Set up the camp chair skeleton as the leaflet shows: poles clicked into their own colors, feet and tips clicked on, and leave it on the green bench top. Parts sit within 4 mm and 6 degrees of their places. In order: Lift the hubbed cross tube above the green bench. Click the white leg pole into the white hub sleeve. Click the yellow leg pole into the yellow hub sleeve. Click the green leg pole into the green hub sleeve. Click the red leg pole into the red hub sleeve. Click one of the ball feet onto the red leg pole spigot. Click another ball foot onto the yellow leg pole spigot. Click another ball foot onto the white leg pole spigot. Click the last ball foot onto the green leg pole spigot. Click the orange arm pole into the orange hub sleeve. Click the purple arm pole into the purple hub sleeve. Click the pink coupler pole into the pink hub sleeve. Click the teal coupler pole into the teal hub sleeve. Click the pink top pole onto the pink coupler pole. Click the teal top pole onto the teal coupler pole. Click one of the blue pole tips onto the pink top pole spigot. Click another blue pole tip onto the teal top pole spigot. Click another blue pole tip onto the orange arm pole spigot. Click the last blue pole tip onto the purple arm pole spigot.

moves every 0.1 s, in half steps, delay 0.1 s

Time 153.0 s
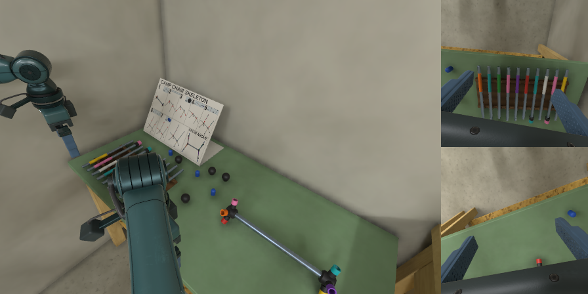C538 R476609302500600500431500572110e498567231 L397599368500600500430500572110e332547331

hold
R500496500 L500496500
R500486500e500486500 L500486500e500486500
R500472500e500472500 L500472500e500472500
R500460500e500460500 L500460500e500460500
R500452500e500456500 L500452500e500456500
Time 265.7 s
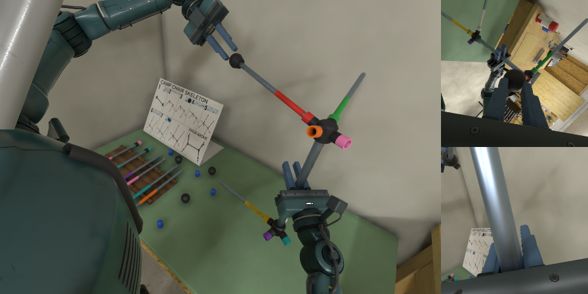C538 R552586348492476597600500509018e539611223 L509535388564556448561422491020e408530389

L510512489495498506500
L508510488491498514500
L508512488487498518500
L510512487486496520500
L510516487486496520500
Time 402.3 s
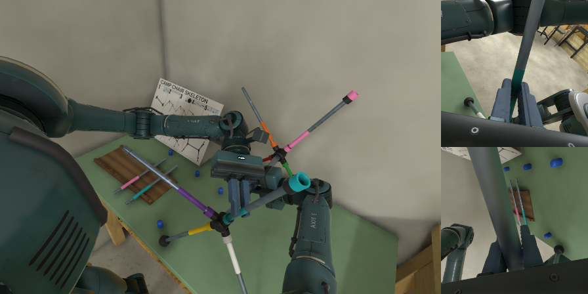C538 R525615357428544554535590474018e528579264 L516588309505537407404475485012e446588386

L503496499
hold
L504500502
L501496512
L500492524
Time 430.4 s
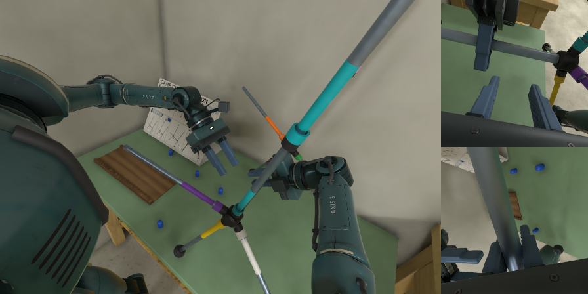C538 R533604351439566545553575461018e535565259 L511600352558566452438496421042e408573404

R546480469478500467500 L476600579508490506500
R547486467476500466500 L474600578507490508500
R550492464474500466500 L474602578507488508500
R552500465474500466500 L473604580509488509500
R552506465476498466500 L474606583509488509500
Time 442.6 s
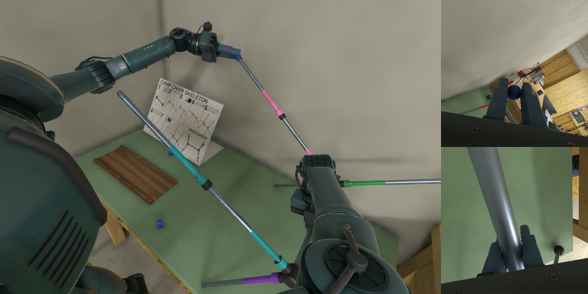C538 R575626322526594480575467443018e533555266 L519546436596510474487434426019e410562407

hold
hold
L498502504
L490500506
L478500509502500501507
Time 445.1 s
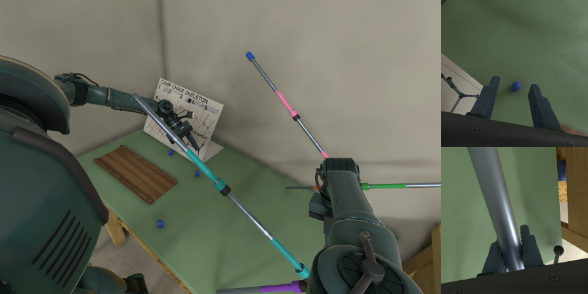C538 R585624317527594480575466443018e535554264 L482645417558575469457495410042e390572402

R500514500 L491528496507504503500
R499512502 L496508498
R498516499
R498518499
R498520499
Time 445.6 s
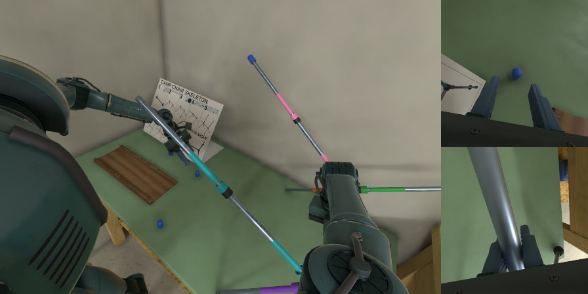C538 R585626317527594480575466443018e534556265 L480652415554579471454500411042e390574401

R498522499
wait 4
L502500501
hold
hold
hold
L508512497
L515524492
L526542482
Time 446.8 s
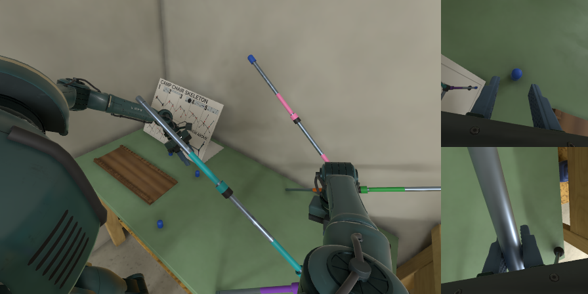C538 R585626317528594481575466443018e534556265 L481654415555579471454500411042e392576401

L531552477
L530550479
L527538486
L520526492
L512516494501500503460
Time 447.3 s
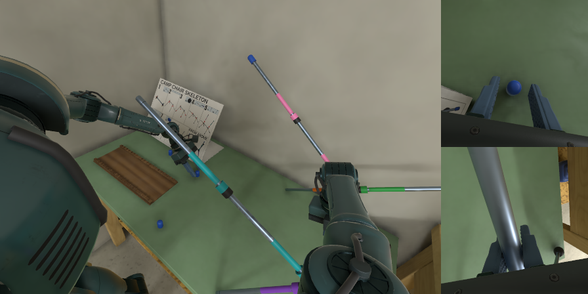C538 R585626317528594481575466443018e534556265 L487664410555579471454500411042e398583399

L505508498501500503460
L503504499500500500464
L502502501
hold
hold
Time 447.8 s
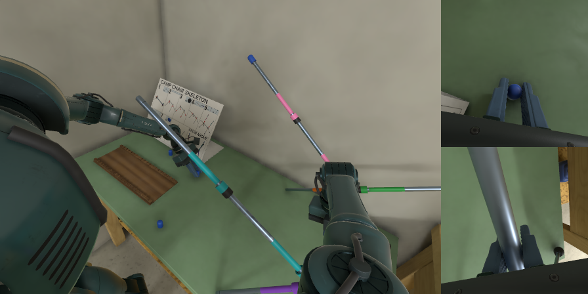C538 R585626317528594481575466443018e534556265 L488666410554579471454500411019e399585398

L502500501
L502486501
L502468501
L499440497501504498500
L496416489503512495500
L491398478507526486500
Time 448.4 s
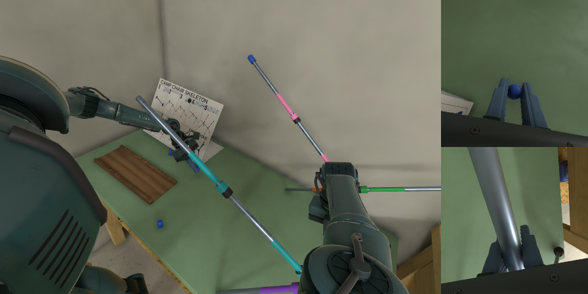C538 R585626317528594481575466443018e534556265 L488656409554579471452501412019e397581400

L483390465509540476500
L476386458512550470500
L474382452515556467500
L473382450516560466500
L471384449515560465500
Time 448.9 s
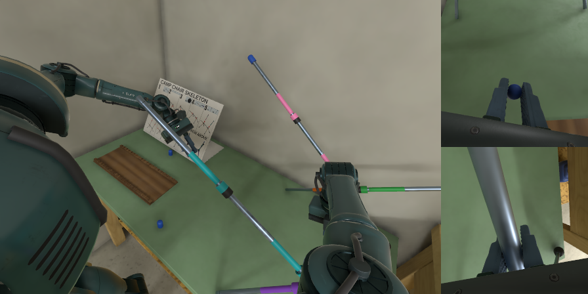C538 R585626317528594481575466442018e534556265 L482626399558569457425525439019e384565402

L471384449515560465500
L470382450516560466500
L470382450516560466500
L470382450515560465500
L468384451514560467500
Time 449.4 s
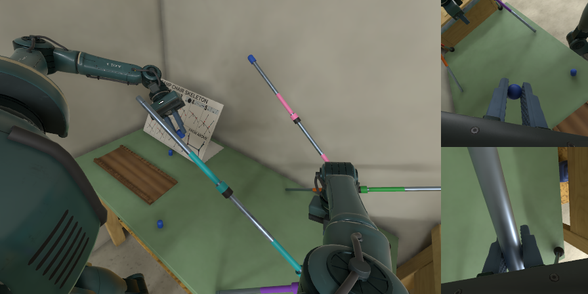C538 R585626317528594481575466442018e534556265 L472592384548559435419559495019e375545400

L467384453514558467500
L468382451515560465500
L467384453515560465500
L467388453514558467500
L469396459513554468500
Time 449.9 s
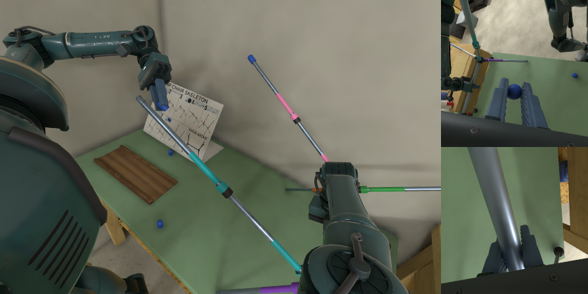C538 R585626317528594481575466442018e534556265 L464564373530558424446576537019e375544400

L477418469510542474500e545546521
L486448482506528483500
L495474491503514493500
L501492498501506498500
hold
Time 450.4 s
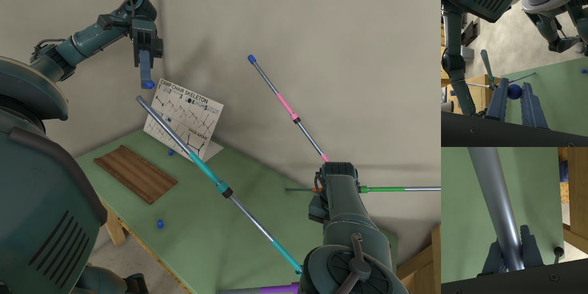C538 R585626317528594481575466442018e534556265 L459549367518560422472579554019e384553404

hold
L502496487
L497490470
L490482447499500502500
L488474428
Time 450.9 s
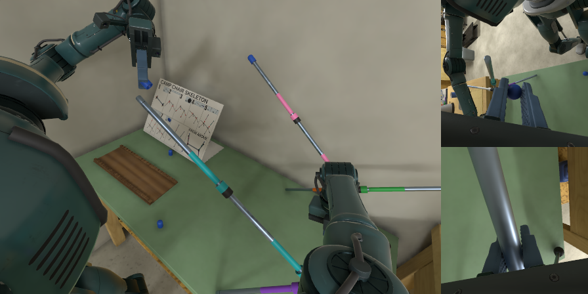C538 R585626317528594481575466442018e534556265 L457547361517560422472579554019e384552404

L490474424
L494482433497502501500
L504494453
L515504469
L519510483
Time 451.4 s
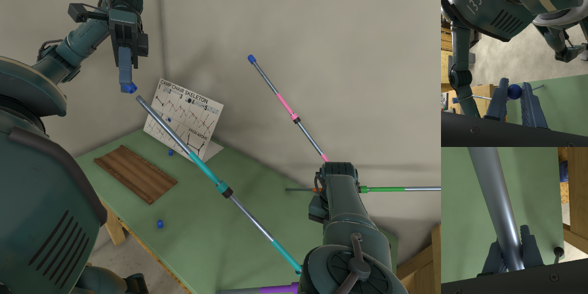C538 R585626317528594481575466442018e534556265 L457543346516559421472580554019e389554405

L519512489
L514510493
L510506498
L506504501
hold
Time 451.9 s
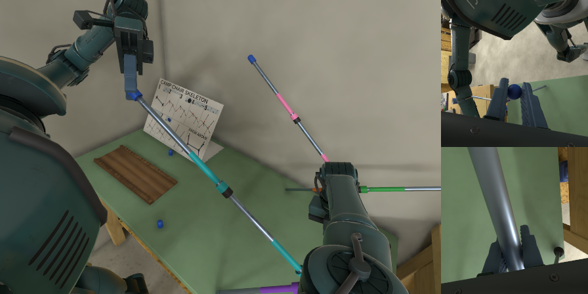C538 R585626317528594481575466442018e534556265 L459545344516559421472580554019e392556406

hold
hold
L507502499
L511506496
L516512494499498502500
L520516490496494503500
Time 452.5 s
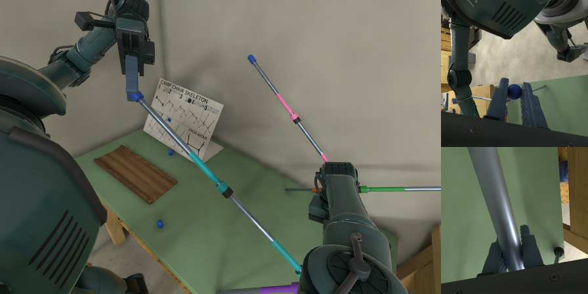C538 R585626317528594481575466442018e534556265 L460546343516559421472580553019e393557406

L522514491490488506500
L521514492484484510500
L519510493478480514500
L517508497477478516500
L517510497482482514500
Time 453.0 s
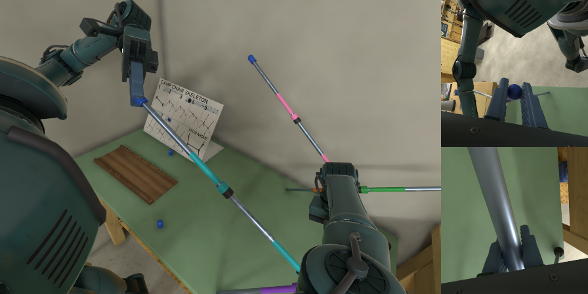C538 R585626317528594481575466443018e534556265 L462547342522547415458584536019e385554404

L517510497489488508500
L517510497496492505500
hold
L514512498
hold
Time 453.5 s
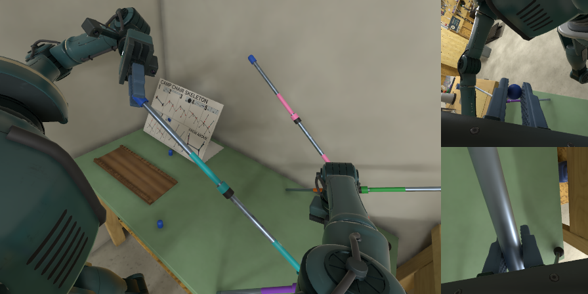C538 R586626317528594481575466443018e534556265 L462547342524543413454584529019e382552403

hold
L511508501
L505504503
L500500504500498500500
L497498507500500500516
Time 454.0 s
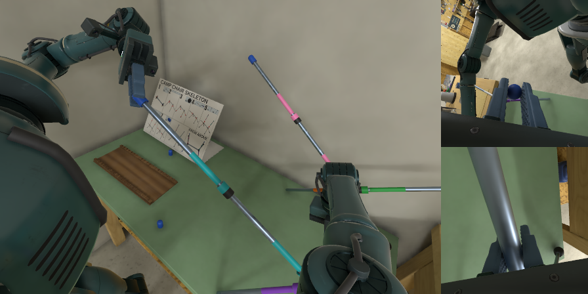C538 R586626317528594481574466443018e534556265 L462547342525543413453584529019e380550402

L497498507
hold
hold
L501498503
L499494511
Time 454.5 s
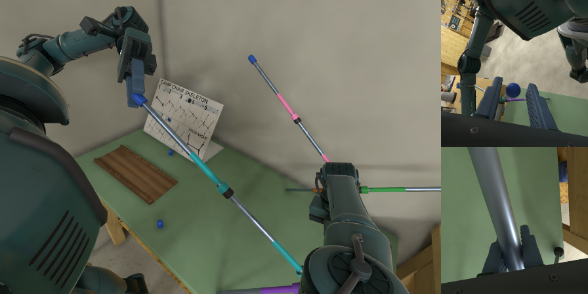C538 R585626317528594481574466442018e534556265 L461546343524544413453584529035e379548402

L496492522499500502507
L494492537
L492500545502500505500
L495534539506496512500
L501574529508494520500
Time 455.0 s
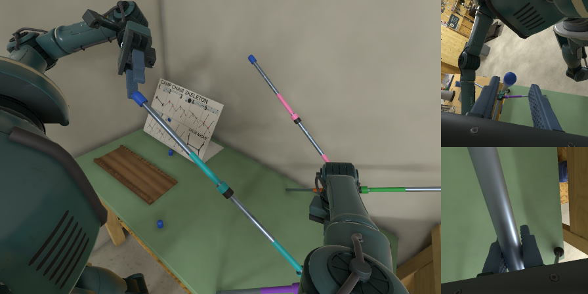C538 R585626317528594481574466442018e534556265 L459547351524546414450581529042e374543400

L506606516512494526500
L508624511514494531500
R496516500 L509630509514492531500
R496510500 L509630509514492531500
R495500502501500503500 L507624508513492528500
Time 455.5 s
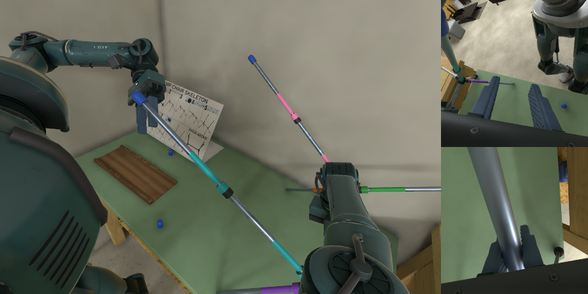C538 R585626317528594481574466442018e534556265 L460578354515560421429562534042e378549401

R494486504 L505622509513492528500
R489472508504500506500 L505622509515492529500
R485458513507500508500 L503624508515492529500e539564503
R478450518512500512500 L504628506514492531500e538564500
R472446522515500516500 L503628508514492531500e539564497
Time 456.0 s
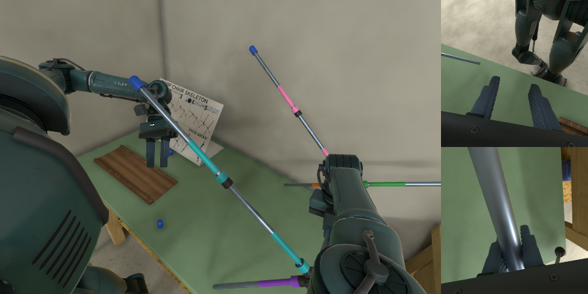C538 R582619320522596485576473441018e535552263 L462611356502571430413536534042e386566402

R463444531518500522500 L503628508515492529500
R455448534519500525500 L503626508515492529500
R448452540522500528500 L504624506515494529500
R442458543525500532500 L504614506514494527500
R437466548528500533500 L502588505512494521500
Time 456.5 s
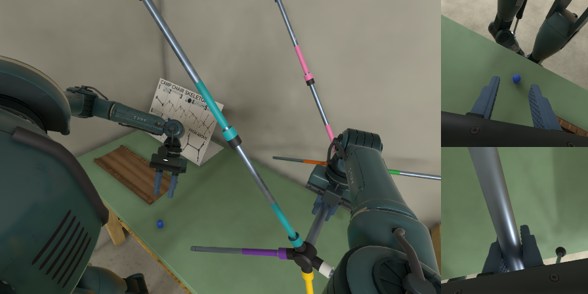C538 R570607329498600503579503439018e536548261 L463644358485577438405507531042e398583399

R436472547528502533500 L500558504509496513500
R436480545527500533500 L501528503504498506500
R438484546526500534500
R439492544525500532500
R443498541523500531500
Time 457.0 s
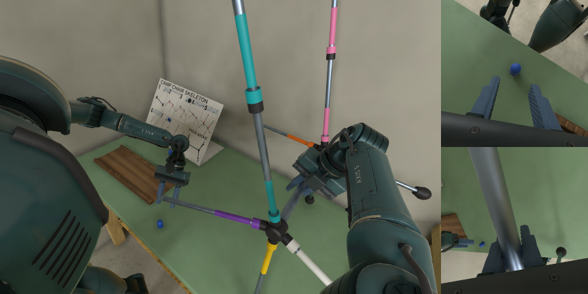C538 R553602342468591528572542444018e537553260 L463652358481578441404500530042e401587397

R443506541525500532500
R442510543525500532500
R439516544525500532500
R440520542525500532500
R447526537524500529500
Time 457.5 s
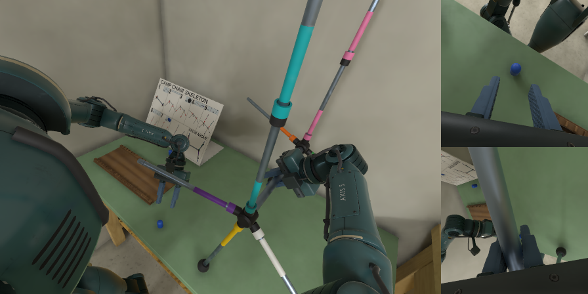C538 R538606353444569546554573458018e534566261 L463652358482578441404500530042e401587397

R455526534521500526500
R462526528517500521500
R467528522512500517500
R477526516508500511500
R483524512506500507500
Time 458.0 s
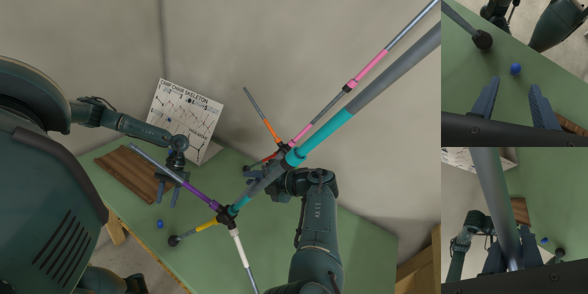C538 R528614360433549555539587470018e528577266 L463652358482578441404500530042e401587397

R490518506
R496516503500500500500
R498518499
R498522499
hold
R498524499
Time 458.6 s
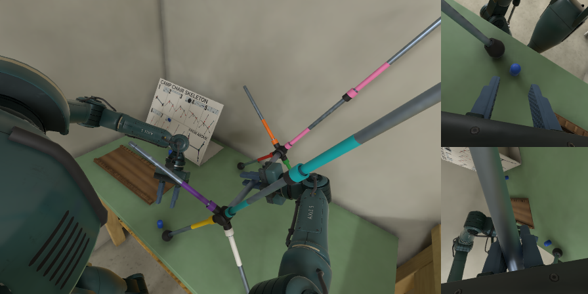C538 R527616361432547556537588472018e526578268 L463652358482579441404500530042e401587397

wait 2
L499510493
L495522482
L489538468
L485548457502502501500
L487550458
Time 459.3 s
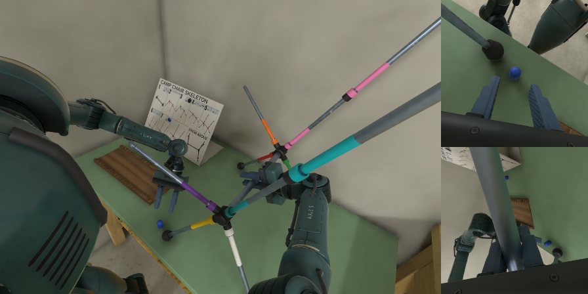C538 R527616362432547556537588472018e526578268 L461657353481579441404500530042e401590395

L490542469
L494528480
L496516489500500500460
L500508496500500500460
L500504500500500500463
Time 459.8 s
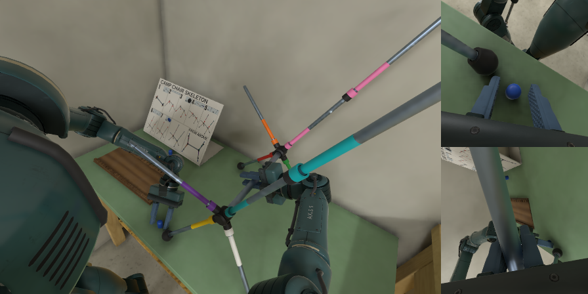C538 R527616362432547556537588472018e526578268 L459665347481579442405499530037e401594393

hold
hold
hold
L502498501
L502486501
L504468502498498499500
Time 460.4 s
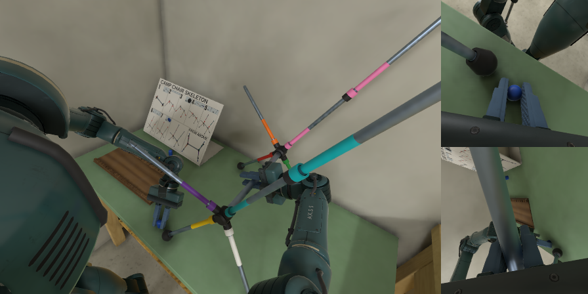C538 R527616362432547556537588472018e526578268 L458665346481579442405499530019e401593393

L506442507497496501500
L510420516494490504500
L522410533485476508500
L537406553477462511500
L548404571469450514500
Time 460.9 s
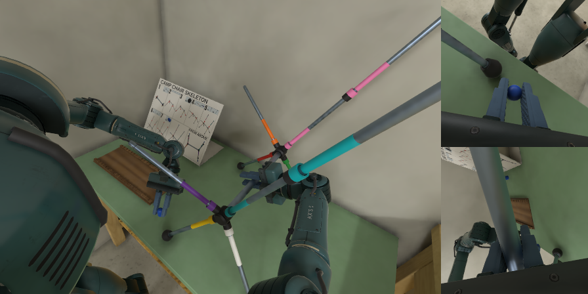C538 R527616362432547556537588472018e526578268 L462646351486574435402498518019e397585398

L554402581466444515500
L557402585466442515500
L556406582466444515500
L556408582466444515500
L555408584468446516500
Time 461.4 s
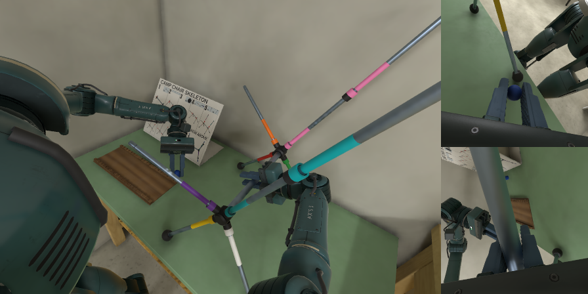C538 R527616362432547556537588472018e526578268 L474623370513555417404485475019e396579401

L555410586468446516500
L555410586469444514500
L554410587469444514500
L555410590469444514500
L557410594466444515500
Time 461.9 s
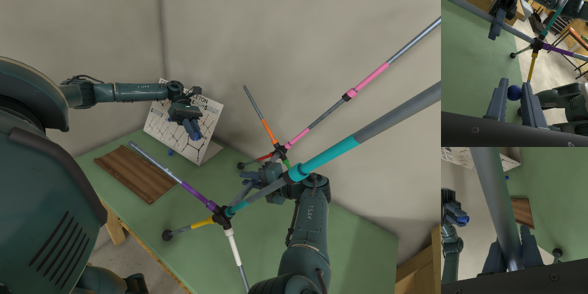C538 R527616362432547556537588472018e526578268 L490596394552534421434457438019e396573403

L558406596465442517500
L556408595466442515500
L553412594469444514500
L549416592469446514500
L546424586471450515500
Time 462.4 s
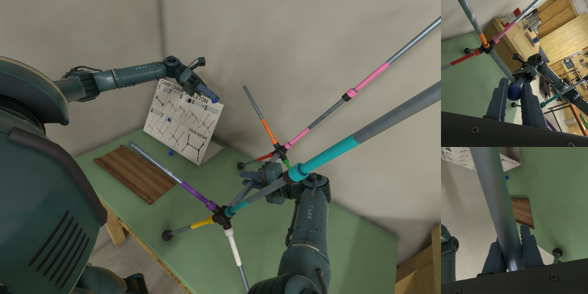C538 R527616362432547556537588472018e526578268 L504572419582524448477431432019e399567405

L534444567479460512500
L525464545486472507500
L513486524494486504500
L506498510
hold
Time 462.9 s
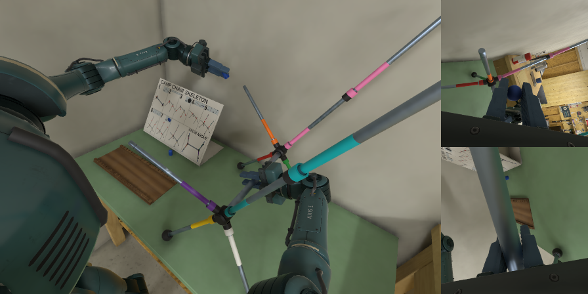C538 R527616362432547556537588472018e526578268 L511560431591524468500420439019e401563406

hold
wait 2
L502504501
L502506501
hold
hold
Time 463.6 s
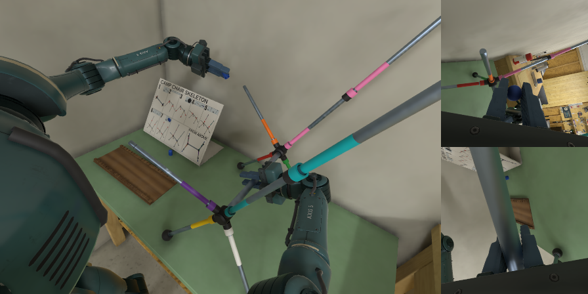C538 R527616362432547556537588472018e526578268 L511561431591524468500421439019e401563406

hold
L512508512499498502500
L524514525496498505500
L544524543492496507500
L557532558492492512500
L560538555492492512500
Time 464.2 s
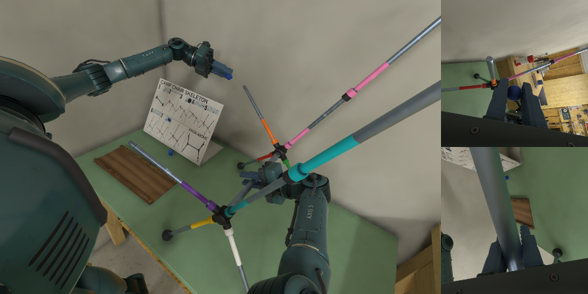C538 R527616362432547556537588472018e526578268 L517564438591527469504419442019e414564407

L554534545493492510500
L542528524495494506500
L529524505
L520520492
L512516488
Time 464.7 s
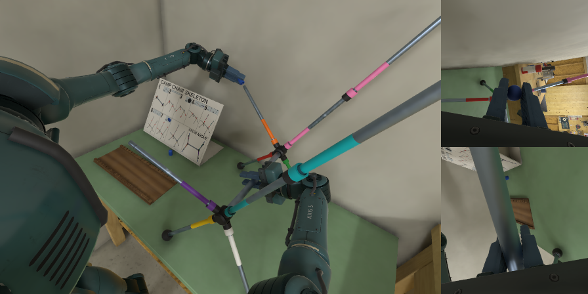C538 R527616362432547556537588472018e526578268 L528571444591531472511417446019e428563405

L510512489499500502500
L507508494
hold
hold
hold
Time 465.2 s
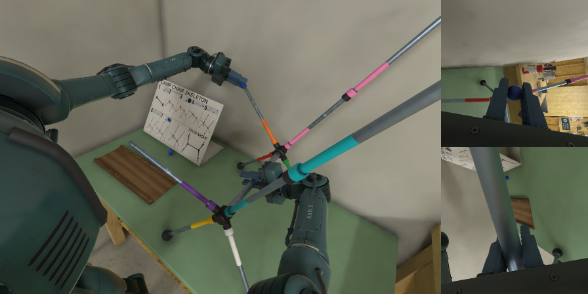C538 R527616362432547557537588472018e526578268 L529573442591531472512417446019e427564405

L505508498
L507510494
L510516487501500503500
L516520481499500506500
L513520482494496513500
L515524483488492521500
